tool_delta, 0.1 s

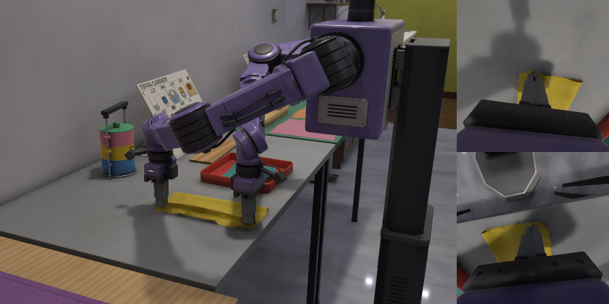R 59 558 1193, 1 100 0, -40 0 -91, 2. L -180 558 1296, 0 100 0, 41 0 91, 2. Base. Camera 577, 0 30 95, 100 -1 0

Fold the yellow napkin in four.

R500499502500500500498 L500501502500500500499 B500500500
